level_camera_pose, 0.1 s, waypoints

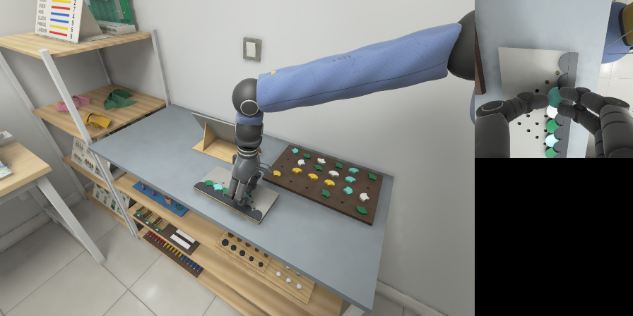R 25 582 521, -2 100 -4, -56 -5 -82, 14, tips 0 -20 159, 15 17 161, -15 17 160. Camera 629, 0 62 78, 100 0 0
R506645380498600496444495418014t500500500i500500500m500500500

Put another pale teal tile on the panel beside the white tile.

R506646380497600496444495418000t500503499i500497499m500497498
